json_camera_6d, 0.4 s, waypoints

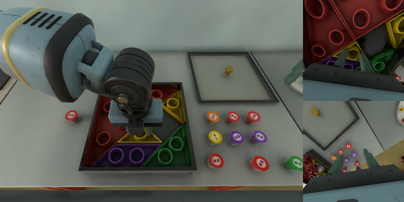R 349 -38 320, 0 58 82, 90 35 -24, 60. L -32 83 400, 1 58 82, 100 0 0, 39. Base. Head 0 55. Camera 418, 0 -58 -82
{"right": {"position": [0.349, -0.038, 0.320], "rotation": [0.430, -0.737, 0.522, 0.903, 0.354, -0.244], "gripper": 0.060}, "left": {"position": [-0.032, 0.083, 0.400], "rotation": [0.000, -0.817, 0.576, 1.000, -0.003, -0.004], "gripper": 0.039}, "base": [0.000, 0.000, 0.000], "head": [0.002, 0.958]}

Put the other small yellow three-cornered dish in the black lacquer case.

{"right": {"position": [0.349, -0.038, 0.320], "rotation": [0.430, -0.737, 0.522, 0.903, 0.354, -0.244], "gripper": 0.060}, "left": {"position": [-0.033, 0.088, 0.405], "rotation": [-0.001, -0.818, 0.576, 1.000, -0.004, -0.004], "gripper": 0.029}, "base": [0.000, 0.000, 0.000], "head": [0.000, 0.956]}
